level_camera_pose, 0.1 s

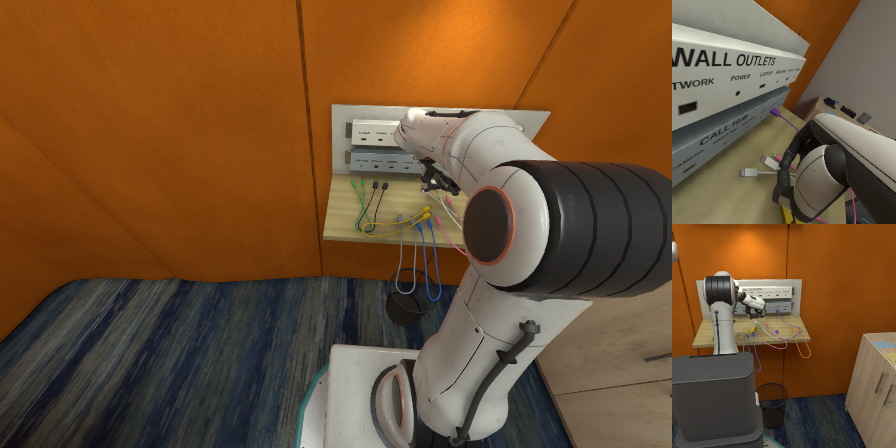R 338 482 589, 8 98 17, 99 -9 10, 0, tips 24 55 155, 27 74 157, 9 63 92, -14 60 82, -31 58 75. Base. Camera 1418, 0 74 67, 100 0 0
R584621397508598517599491510000t500500500i500500500m500500500r500500500l500500500 B500500500

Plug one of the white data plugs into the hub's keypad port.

R587617397509598519599491494000t501509496i501491495m500500499r500501498l500501498
